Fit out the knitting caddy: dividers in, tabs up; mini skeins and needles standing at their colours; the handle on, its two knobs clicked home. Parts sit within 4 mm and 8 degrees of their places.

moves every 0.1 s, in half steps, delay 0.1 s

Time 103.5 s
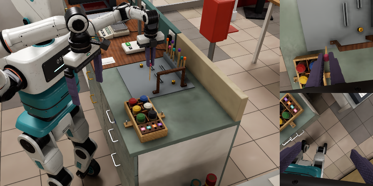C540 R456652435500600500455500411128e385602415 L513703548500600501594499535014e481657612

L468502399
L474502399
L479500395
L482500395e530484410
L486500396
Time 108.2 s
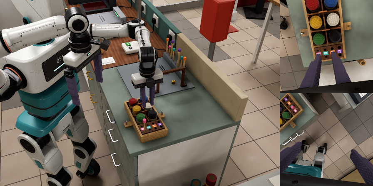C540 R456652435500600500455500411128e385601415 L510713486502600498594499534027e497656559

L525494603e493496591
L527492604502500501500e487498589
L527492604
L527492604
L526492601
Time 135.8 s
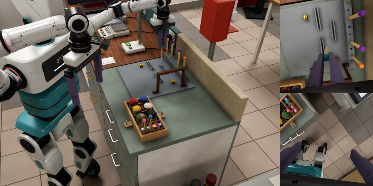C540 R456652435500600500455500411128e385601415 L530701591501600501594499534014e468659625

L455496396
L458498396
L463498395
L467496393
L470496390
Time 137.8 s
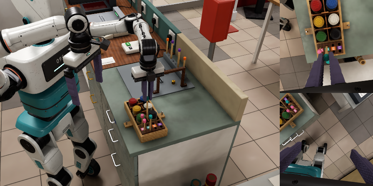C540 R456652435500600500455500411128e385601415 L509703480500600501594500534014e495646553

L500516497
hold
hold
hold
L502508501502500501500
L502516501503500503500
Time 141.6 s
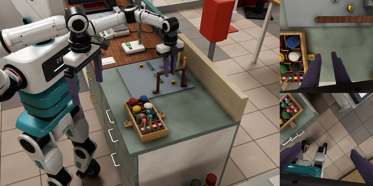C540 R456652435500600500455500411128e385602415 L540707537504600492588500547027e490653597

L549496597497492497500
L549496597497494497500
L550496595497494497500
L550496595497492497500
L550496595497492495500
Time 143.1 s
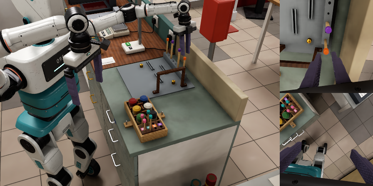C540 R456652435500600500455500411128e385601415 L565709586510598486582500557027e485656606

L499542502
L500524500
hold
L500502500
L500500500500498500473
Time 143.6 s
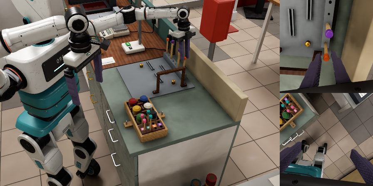C540 R456652435500600500455500411128e385601415 L565717586510599486582500557027e485659608

hold
hold
hold
hold
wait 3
L500488500
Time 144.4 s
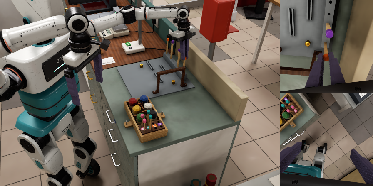C540 R456652435500600500455500411128e385601415 L565717586510599486582500558013e485659608

L500472500
L500450500
L501434498
L509430489500502500500
L517436477502504501500
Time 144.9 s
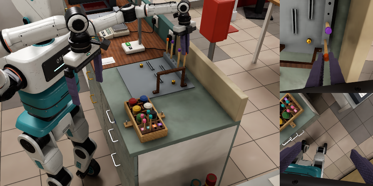C540 R456652435500600500455500411128e385601415 L565706586510598486582500558013e486655606

L526460454502506501500
L531484429500510500500
L521498410500512500500e523484430
L508500399501512498500
L495498395501512498500
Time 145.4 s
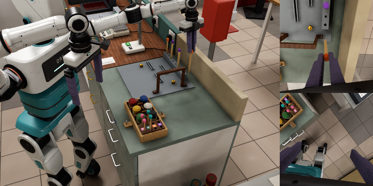C540 R456653435500600500455500411128e385602415 L571697571508599485586501552013e493649587

L482500395500512500500
L472502397497512500500
L465502399497512500500
L458500401499512502500
L455498401499512502500e503494481
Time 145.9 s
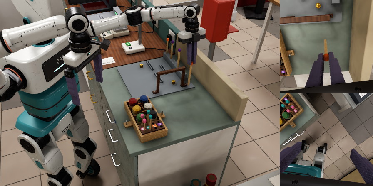C540 R456652435500600500455500411128e385602415 L566697542507599485591500541013e494650582

L453500404499514502500e503494481
L450500405500514500500e504496477
L446500406500512500500e504498474
L444500408499512502500e504498467
L443500409499512502500e503498466
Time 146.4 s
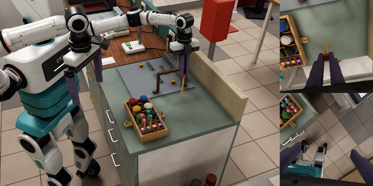C540 R456652435500600500455500411128e385601415 L552697515506599485595499530013e496649576

L441500413499512502500e503496463
L438500413499514502500e501496462
L436500414500514500500
L434500417500512500500
L431502420499512502500
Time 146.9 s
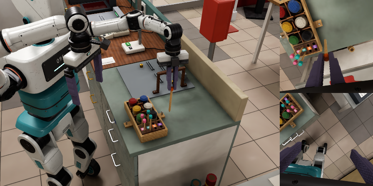C540 R456652435500600500455500411128e385601415 L535697491503599484598500518013e496647565

L438510434499510502500
L449518452500508500500e497498476
L468520470500506500500e498502487
L483520486
L494516495499502502500
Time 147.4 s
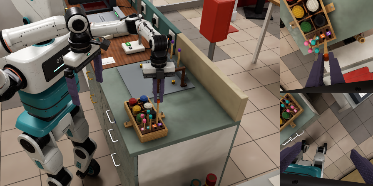C540 R456652435500600500455500411128e385601415 L520700475502599484600500510013e496648556

hold
hold
hold
L500508500500500497500
L498518499
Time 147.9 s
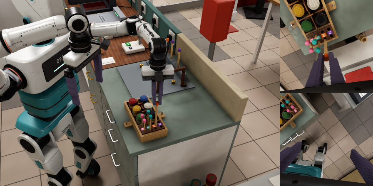C540 R456652435500600500455500411128e385601415 L519702474501599483600501509013e496649556

L497522500
L500526500
L500536500
L500544500
L502538501
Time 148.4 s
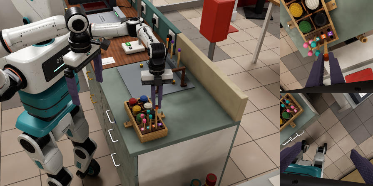C540 R456652435500600500455500411128e385601415 L519709474502599483600499509013e497652557

L502526501
L500514500
hold
hold
hold
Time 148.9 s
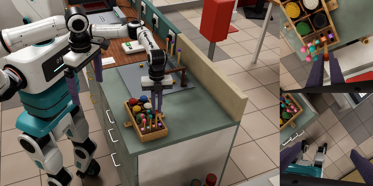C540 R456652435500600500455500411128e385601415 L519716474502599483600499509013e497656557

L500500500500500500510
L500500500500500500509
hold
hold
L500492500
L500482500
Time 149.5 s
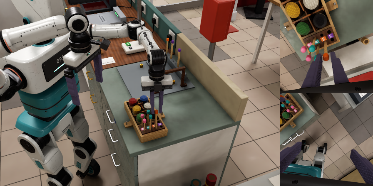C540 R456652435500600500455500411128e385602415 L519716474502599483600499509022e497656557

L499466504e497476503
L501450514
L504452535503498500505
L508472562
L511488586504500501500
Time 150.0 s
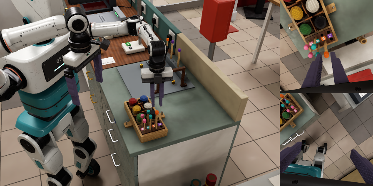C540 R456652435500600500455500411128e385601415 L520706478502599484600499509022e497650560

L512496603507500501500
L510500608507500501500e490502586
L507502611e484502589
L507502611506502502500e479504587
L507502611507500501500
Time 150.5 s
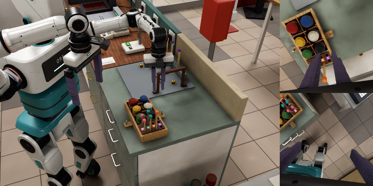C540 R456652435500600500455500411128e385601415 L522704506502599488600499509027e495651583

L506502610507500501500
L506500610506500502500
L506500610506500502500
L505502612507500501500
L505502612507500501500
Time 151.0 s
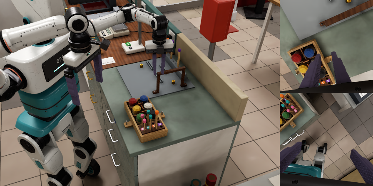C540 R456652435500600500455500411128e385601415 L524705537501600493600499509027e486654604

L506502610507500501500e459506554
L506502610507500501500
L507500611507500501500
L509500610507500501500
L510500611507500501500
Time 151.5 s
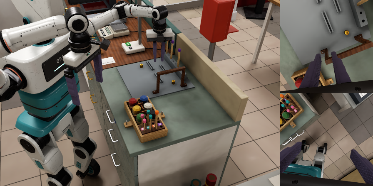C540 R456652435500600500455500411128e385601415 L526705568501600498600499509027e474657620

L510502611507500501500
L512502610507500501500
L514500610507500501500
L517500609507500501500
L520502609507500501500
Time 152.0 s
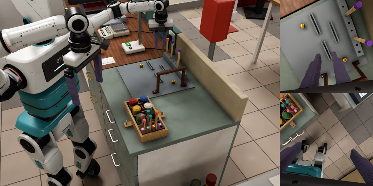C540 R456652435500600500455500411128e385601415 L529705598500600504600500509027e465660628

L526500609507500501500
L531500608507500498500
L538502603507500498500
L541504593507500501500
L543506576507500501500e536482467
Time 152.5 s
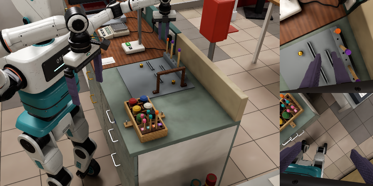C540 R456652435500600500455500411128e385601415 L536706629499600508600500509027e466660628

L538510554e533482470
L528510532505500497500
L517510517
hold
hold
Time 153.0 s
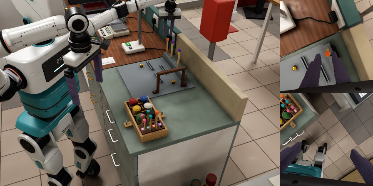C540 R456652435500600500455500411128e385602415 L544708642498599512600501509027e473657621

hold
hold
L503526500
L503546500
L500542500
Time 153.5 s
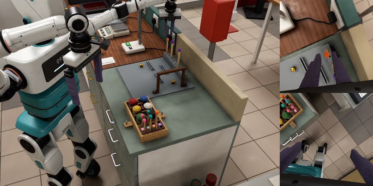C540 R456652435500600500455500411128e385602415 L545710642499599513600500509027e473658621

L500524500
L498510499
hold
L500500500
L500500500500500500473
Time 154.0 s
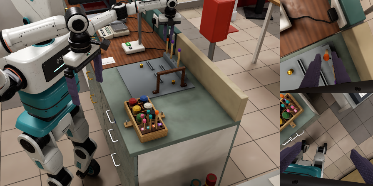C540 R456652435500600500455500411128e385602415 L545717642499599512600500509027e472660622

hold
hold
hold
hold
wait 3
L500488500
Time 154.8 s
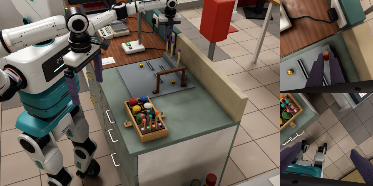C540 R456652435500600500455500411128e385602415 L545717642499599513600500509014e472660622

L500474500
L501456498
L501440498
L501430490
L497434479
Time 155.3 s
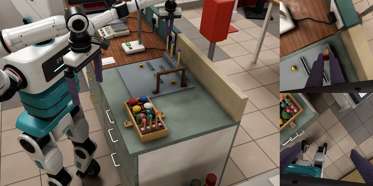C540 R456652435500600500455500411128e385602415 L545705642499599512600500509014e474658621

L489454454
L483478430
L476492414
L472496403e483504514
L469498397
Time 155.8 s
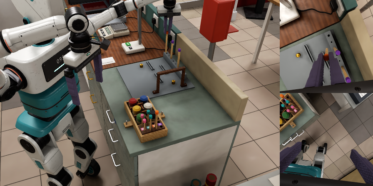C540 R456652435500600500455500411128e385602415 L541696625500599514600499509014e472657622

L466498398
L464500398
L464500398e504492495
L462498399e508482491
L462498399
